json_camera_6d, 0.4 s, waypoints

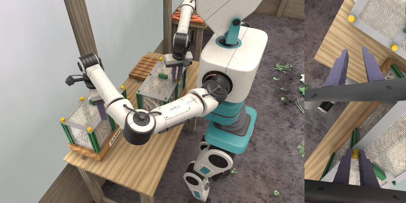R 127 -121 1233, 0 58 82, -99 14 -9, 17. L -209 53 983, 4 71 70, -30 -66 69, 32. Base. Camera 1025, -4 -71 -70
{"right": {"position": [0.127, -0.121, 1.233], "rotation": [0.165, 0.805, -0.570, -0.986, 0.137, -0.092], "gripper": 0.017}, "left": {"position": [-0.209, 0.053, 0.983], "rotation": [-0.954, 0.236, -0.187, -0.298, -0.660, 0.690], "gripper": 0.032}, "base": [0.000, 0.000, 0.000]}

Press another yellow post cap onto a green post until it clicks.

{"right": {"position": [0.128, -0.109, 1.247], "rotation": [0.166, 0.801, -0.575, -0.986, 0.141, -0.089], "gripper": 0.000}, "left": {"position": [-0.210, 0.053, 0.984], "rotation": [-0.956, 0.229, -0.183, -0.291, -0.662, 0.690], "gripper": 0.032}, "base": [0.000, 0.000, 0.000]}
